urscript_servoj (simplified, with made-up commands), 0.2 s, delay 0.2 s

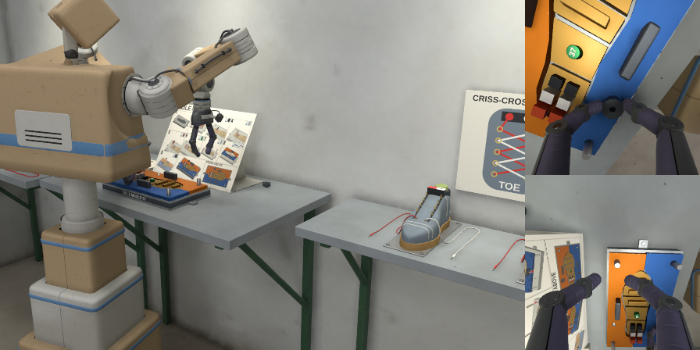R joints 123 32 -116 118 -70 20 10, 349 -240 162, 0 0 -100, -96 28 0, 30, tips 0 -23 146, 0 24 146. L joints 113 -15 -119 107 -51 11 -135, 265 8 60, 0 -1 -100, -97 -24 0, 22, tips 0 20 146, 0 -19 145. Torso joints 527. Base. Camera -1235 -1091 593, 89 36 -28, 37 -93 0
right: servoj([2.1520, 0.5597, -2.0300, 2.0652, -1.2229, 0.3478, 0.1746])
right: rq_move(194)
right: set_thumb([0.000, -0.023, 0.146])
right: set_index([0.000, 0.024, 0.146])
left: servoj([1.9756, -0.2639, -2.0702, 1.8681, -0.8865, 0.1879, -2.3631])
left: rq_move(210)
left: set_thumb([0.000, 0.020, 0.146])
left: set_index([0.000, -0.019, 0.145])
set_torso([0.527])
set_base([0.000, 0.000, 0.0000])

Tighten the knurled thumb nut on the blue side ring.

right: servoj([2.1518, 0.5645, -2.0319, 2.0656, -1.2225, 0.3467, 0.1704])
right: set_index([0.000, 0.023, 0.147])
left: servoj([1.9777, -0.2641, -2.0726, 1.8690, -0.8912, 0.1929, -2.3652])
left: rq_move(190)
left: set_thumb([0.000, 0.025, 0.146])
left: set_index([0.000, -0.023, 0.146])
set_base([0.000, 0.000, 0.0002])
